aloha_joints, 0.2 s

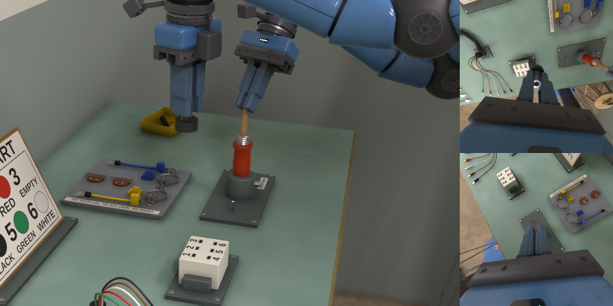R joints 19 0 121 31 -101 130, 488 -238 182, 43 39 -81, 67 -74 0, 6. L joints -29 52 57 0 -109 160, 623 -85 240, 0 0 -100, -75 -66 0, 16. Torso joints 728. Base. Camera 816 876 593, -24 -88 -40, -97 24 5
[-0.506, 0.905, 0.991, -0.002, -1.895, 2.792, 0.17, 0.335, 0.008, 2.113, 0.542, -1.756, 2.275, 0.07, 0.728, 0.000, 0.000, 0.000]

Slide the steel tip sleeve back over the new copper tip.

[-0.506, 0.905, 0.991, -0.002, -1.896, 2.792, 0.00, 0.335, 0.008, 2.112, 0.542, -1.756, 2.275, 0.35, 0.728, 0.000, 0.000, 0.000]
